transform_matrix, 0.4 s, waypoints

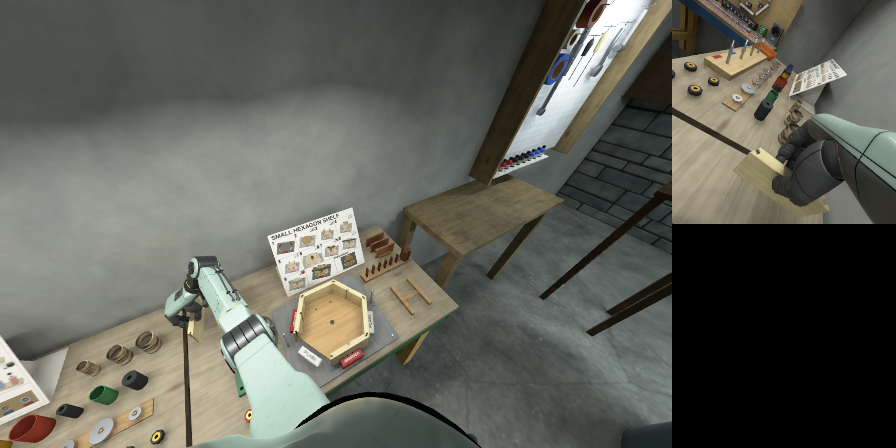R 193 682 127, 0 0 -100, -76 66 0, 12, tips 19 41 148, 30 72 150, 7 72 150, -13 51 68. Base. Head 28 42. Camera 104 40 938, 66 34 -67, 46 -89 0
matrix: -0.655 -0.756 0.000 0.193 -0.756 0.655 0.000 0.682 0.000 0.000 -1.000 0.127; gripper: 0.012; thumb: 0.019 0.041 0.148; index: 0.030 0.072 0.150; middle: 0.007 0.072 0.150; ring: -0.013 0.051 0.068
base: 0.000 0.000 0.000
head: 0.482 0.733

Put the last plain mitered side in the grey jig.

matrix: -0.929 -0.370 0.000 0.218 -0.370 0.929 0.005 0.604 -0.002 0.005 -1.000 0.140; gripper: 0.000; thumb: 0.022 0.067 0.138; index: 0.028 0.057 0.145; middle: 0.007 0.060 0.144; ring: -0.013 0.052 0.068
